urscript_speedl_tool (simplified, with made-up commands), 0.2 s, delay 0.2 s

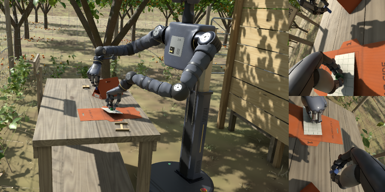R -280 503 1875, 4 99 12, -28 13 -95, 6, tips 15 36 123, 23 56 125, 6 57 125, -10 42 57, -22 41 51. L -150 575 1653, -13 97 -21, 83 -1 -56, 11, tips 15 -32 124, 23 -56 125, 6 -60 125, -10 -43 56, -22 -42 51. Base. Camera 616, 2 29 96, 100 -7 0

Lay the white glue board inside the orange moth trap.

right: speedl(in_tool([0.199, 0.109, -0.007, 0.04, 0.00, -0.11]), a=5)
right: rq_move(255)
right: set_thumb([0.000, 0.000, 0.000])
right: set_index([0.000, 0.000, 0.000])
right: set_middle([0.000, 0.000, 0.000])
right: set_ring([0.000, 0.000, 0.000])
right: set_little([0.000, 0.000, 0.000])
left: speedl(in_tool([0.000, 0.000, 0.000, 0.00, 0.00, 0.00]), a=5)
left: rq_move(255)
left: set_thumb([0.000, 0.000, 0.000])
left: set_index([0.000, 0.000, 0.000])
left: set_middle([0.000, 0.000, 0.000])
left: set_ring([0.000, 0.000, 0.000])
left: set_little([0.000, 0.000, 0.000])
set_base([0.000, 0.000, 0.00])
